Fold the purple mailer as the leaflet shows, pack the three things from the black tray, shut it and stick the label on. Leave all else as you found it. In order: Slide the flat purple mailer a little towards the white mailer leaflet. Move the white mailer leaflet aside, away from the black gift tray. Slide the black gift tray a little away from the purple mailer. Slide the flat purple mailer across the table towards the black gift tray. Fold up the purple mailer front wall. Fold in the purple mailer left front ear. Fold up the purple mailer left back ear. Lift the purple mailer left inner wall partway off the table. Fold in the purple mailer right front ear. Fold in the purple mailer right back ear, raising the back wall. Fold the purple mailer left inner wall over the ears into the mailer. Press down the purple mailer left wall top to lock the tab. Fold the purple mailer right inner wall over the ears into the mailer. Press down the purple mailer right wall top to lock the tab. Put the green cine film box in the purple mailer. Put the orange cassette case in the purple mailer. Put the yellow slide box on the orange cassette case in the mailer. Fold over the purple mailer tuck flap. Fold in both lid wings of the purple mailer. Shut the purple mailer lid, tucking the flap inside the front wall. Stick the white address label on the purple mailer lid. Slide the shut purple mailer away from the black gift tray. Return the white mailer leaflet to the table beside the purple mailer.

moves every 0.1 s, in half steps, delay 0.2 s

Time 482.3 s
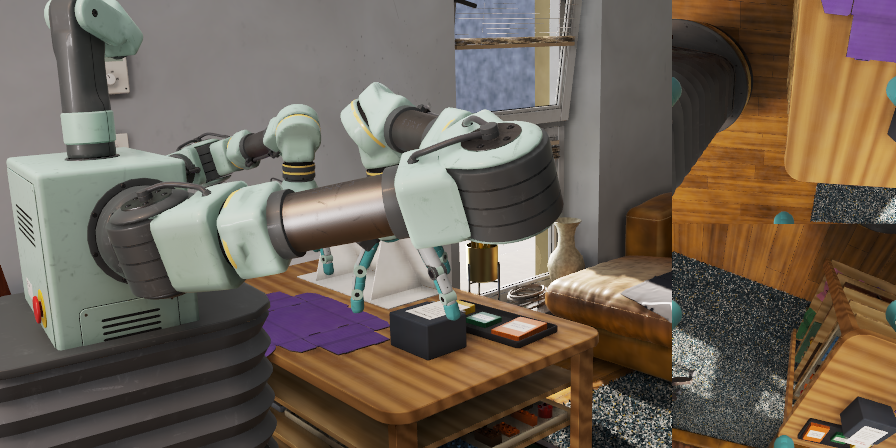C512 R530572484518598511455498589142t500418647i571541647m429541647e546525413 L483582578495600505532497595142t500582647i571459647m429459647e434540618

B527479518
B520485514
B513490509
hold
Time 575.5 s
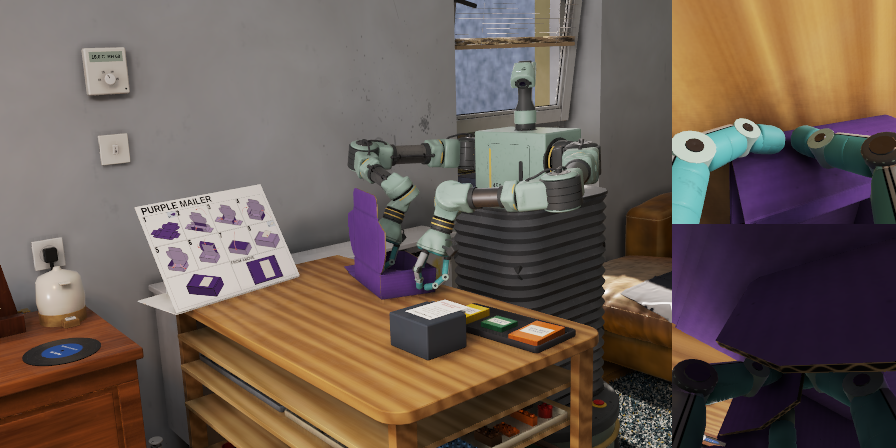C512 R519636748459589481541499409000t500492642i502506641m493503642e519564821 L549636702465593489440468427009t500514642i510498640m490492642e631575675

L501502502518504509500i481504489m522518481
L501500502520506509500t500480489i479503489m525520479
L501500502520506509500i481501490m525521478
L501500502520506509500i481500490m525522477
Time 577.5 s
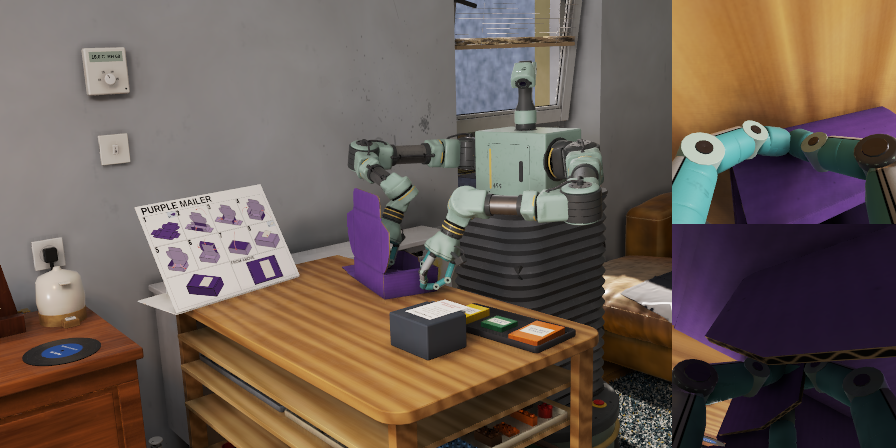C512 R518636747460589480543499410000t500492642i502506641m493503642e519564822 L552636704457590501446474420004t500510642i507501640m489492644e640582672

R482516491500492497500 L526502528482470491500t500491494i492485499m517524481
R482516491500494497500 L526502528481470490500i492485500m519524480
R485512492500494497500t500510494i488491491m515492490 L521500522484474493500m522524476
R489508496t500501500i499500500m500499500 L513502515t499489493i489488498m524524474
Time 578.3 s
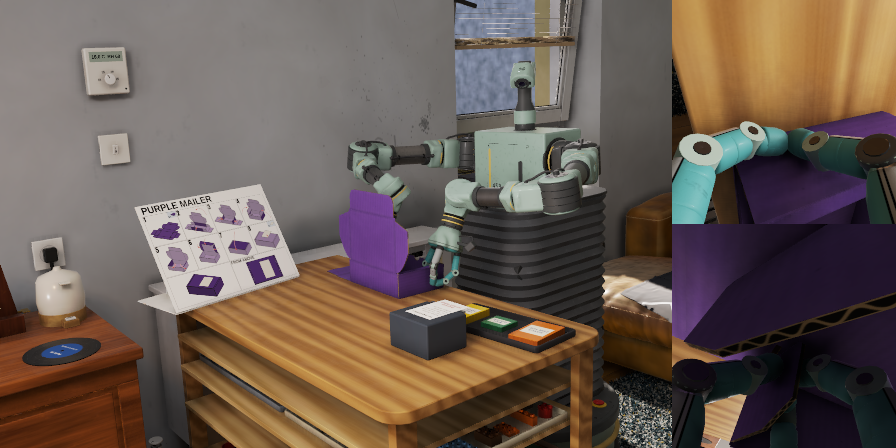C512 R515636745462590478548499412003t500490642i504508642m491505643e519565822 L558637709465591478463465414005t500511642i508499641m488494643e630577676

R511468507 Lt499483489i482491493
R527434517 Lt499483489m527525471
R544408503495500494500t500492504i506498505m494504504
R555406473486498483500
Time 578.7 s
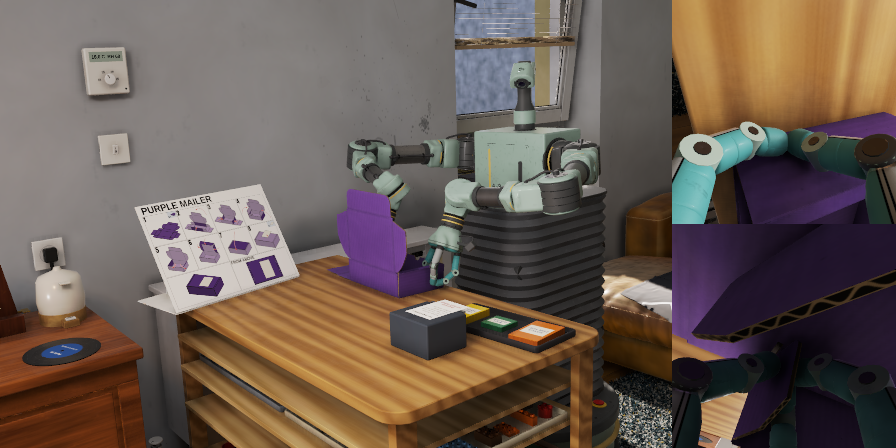C512 R515634745462590478548499412005t500488643i504508642m490505643e519564823 L558637709465591478463466414005t500510642i507499641m488494643e630576676

R563420438476496471500i504498504e503484495 Lt499483489i483490493
R564434414468492461500i498498501 Lt500488492i485506488m525512483e494488502
R562448399466492458500i496498500 Lt500491495i489504492m521510487
R561460392464492457500i495497500 Li489504492
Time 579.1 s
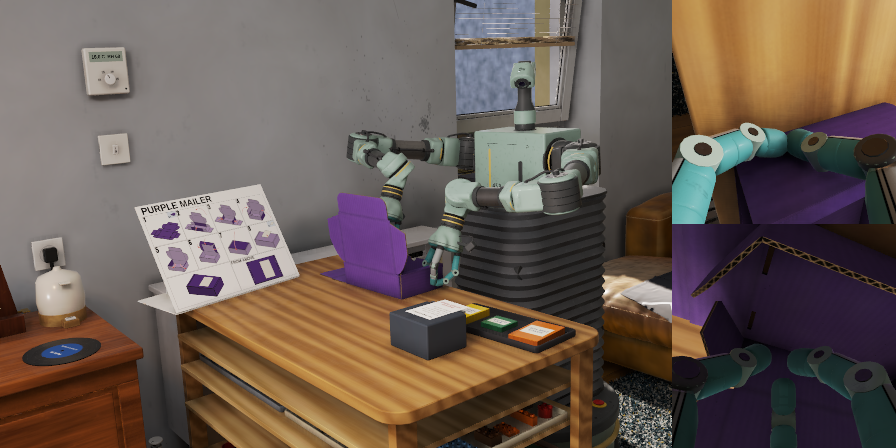C512 R524619740471591470549487414016t500481646i510506647m485508647e519557824 L558637710465591478463466414005t500510642i507498641m487495643e630577676

R559476386464492457500i495497500 Lt500488493i486505490m524513484
R558490382463492458500t500512495i487492491m515492492 L503500500t500485490i483507487m527515480
R554506383463492458500t500504500i498499500m503498500 Lt500482488i480508483m530516476
R554520383461494457500t500503501m503499501 Li480508484
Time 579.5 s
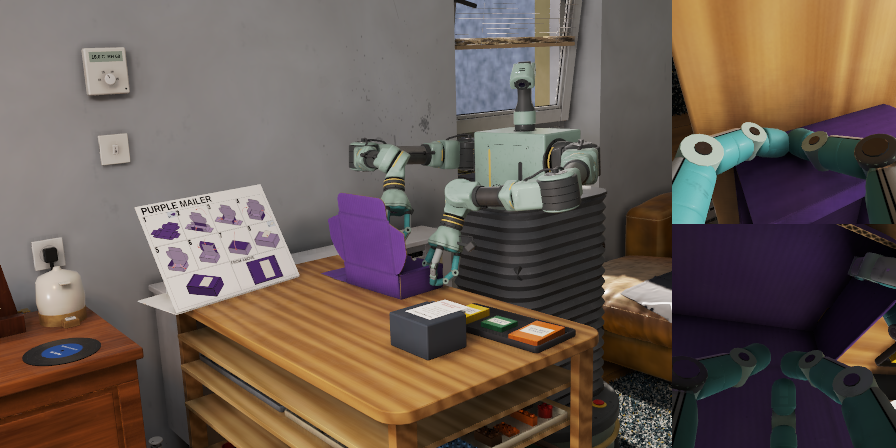C512 R535612719497587450545456422007t500483646i502501645m487507646e520567817 L558637709465591478463466414005t500510642i506500640m487494643e630575676

R546530402468494461500t500501502m501500502
R535534429474496472500t500504501m504498501 Lt500483489
R522526461483498483500t500505500m505497500
R512516483t500506500m505497500
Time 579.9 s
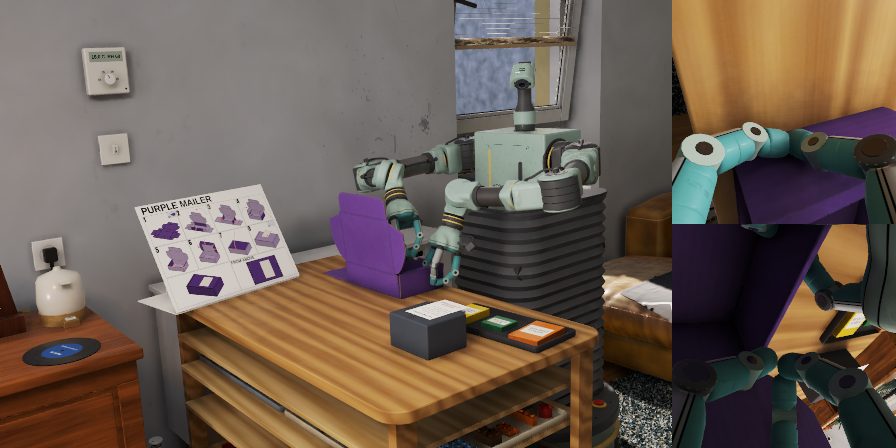C512 R543616701517574436536434434004t500487647i504502647m490506647e524582809 L558637709465591479463466414004t500510642i506500639m488493643e630575676

Rt500506499m506496499
Rt500506499
Rt500505497i494496496m508496495
Rt500505497m508496495
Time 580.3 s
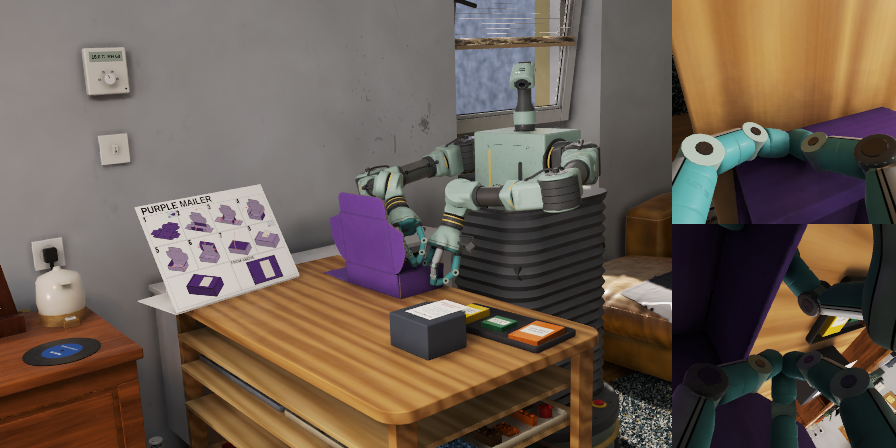C512 R545617699520571433533430436000t500491648i505503648m492504648e525585808 L558636709465591478463466414004t500510642i506500639m488493643e630575676

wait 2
R501500504t500505498 L503502503499500498500
R502498506
Ri495496497m507497497 L503502503
Rt500504498
hold
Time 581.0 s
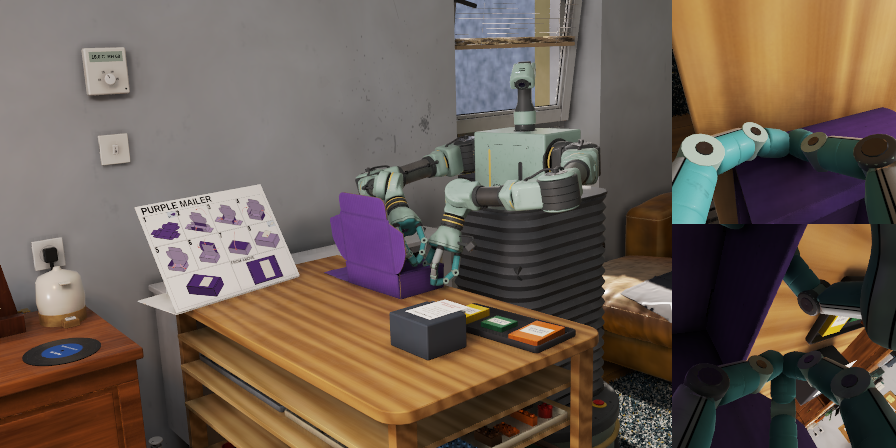C512 R545617699520571433533430436000t500492647i505503647m493503648e525585808 L558637709466591478463466414004t500510642i506500639m488493643e630575676

Rm506496496
hold
R500504503m506497496
R497520503500498500500
R494536505500496500500i496497497
R492544509e502520506
R492542512m506497497e501516507
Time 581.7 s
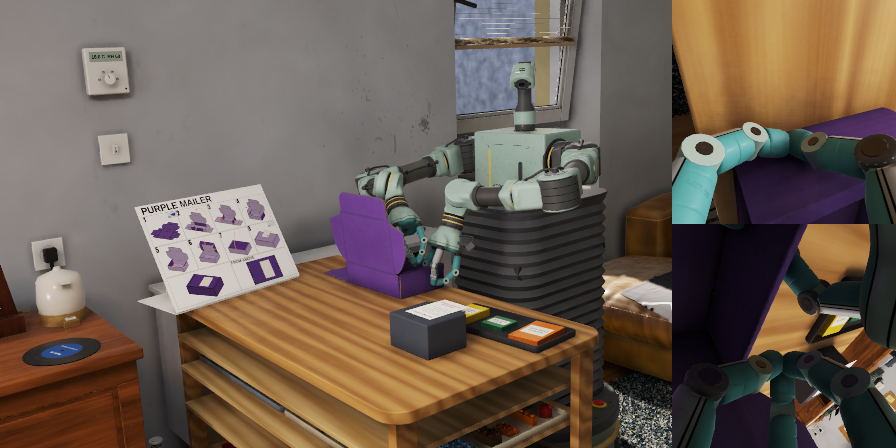C512 R545618699520571433534430437000t500491647i505503647m493503647e525586808 L558637709466591478463466414004t500510642i506500639m488493643e630575676

R493540514t500503498
R493546514t500510493i483488487m518488487
R492546512t500518486i471480472m530480472
R493542511t500520483i466476463m535477463
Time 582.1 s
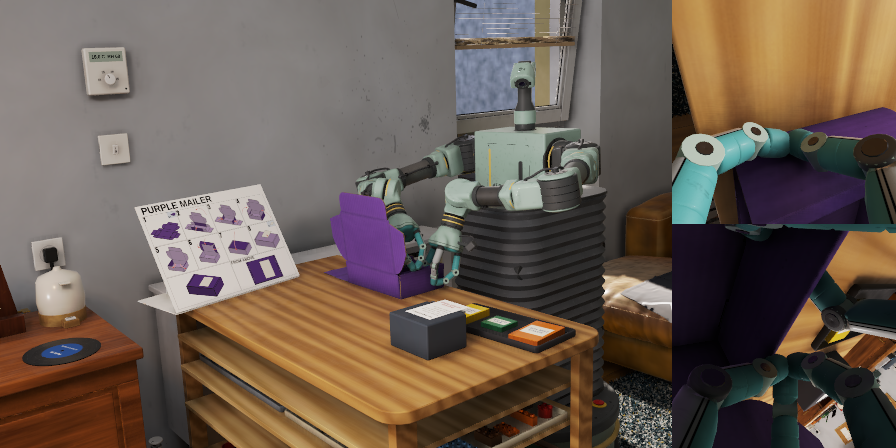C512 R544622700521570432535430438000t500498644i505507648m493506648e525589810 L558637709466591478463466414004t500510642i506500639m488493643e630575676

Rt500517486i467475464m534476464
Rt500515487i469475465m533476465
Rt500514487m532476465
Ri470475465m531476465
